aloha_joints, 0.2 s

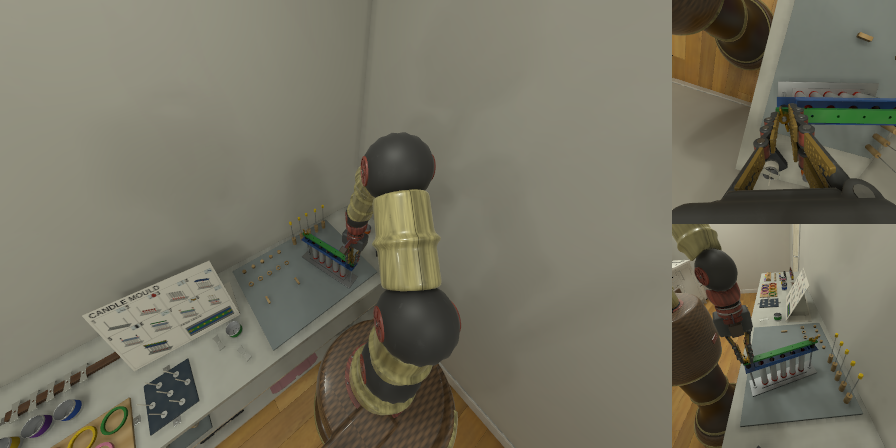R joints 31 6 41 107 0 27 38, 409 -228 218, 0 0 -100, 94 35 0, 15. Torso joints 429. Base. Camera 39 142 1057, 52 -39 -76, -60 -80 0
[0.545, 0.102, 0.708, 1.859, 0.003, 0.469, 0.663, 0.12, 0.429, 0.000, 0.000, 0.000]

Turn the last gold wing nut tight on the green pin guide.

[0.546, 0.101, 0.708, 1.860, 0.005, 0.471, 1.206, 0.07, 0.429, 0.000, 0.000, 0.000]
